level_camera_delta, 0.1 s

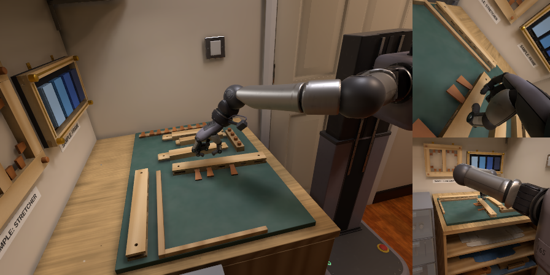R -24 384 603, 2 100 -2, -99 2 -10, 13, tips 14 21 90, 14 57 91, 5 37 62, -8 34 55. Base. Camera 449, -4 46 88, 100 8 0

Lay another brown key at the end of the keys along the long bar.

R496499571501497501501t500499500i500500500m500500500r500500501 B500500500
